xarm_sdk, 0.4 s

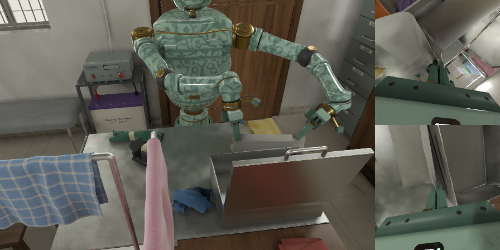R 573 146 145, 24 17 -96, 97 0 24, 2. L 575 379 140, 36 -77 -53, 67 -17 72, 2. Base. Camera 1332 -43 769, -81 0 -59, 2 100 -3
right.set_servo_cartesian([572.5, 145.6, 145.5, 165.9, -9.5, 92.6])
right.set_gripper_position(16)
left.set_servo_cartesian([574.6, 378.9, 139.9, 126.2, 27.0, 43.8])
left.set_gripper_position(16)
base.move(0.0, 0.0, 0.0)

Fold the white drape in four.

right.set_servo_cartesian([551.1, 145.8, 171.4, 165.5, -7.7, 92.0])
right.set_gripper_position(23)
left.set_servo_cartesian([551.6, 378.5, 158.4, 122.1, 34.1, 48.4])
left.set_gripper_position(23)
base.move(0.0, -0.1, 0.0)
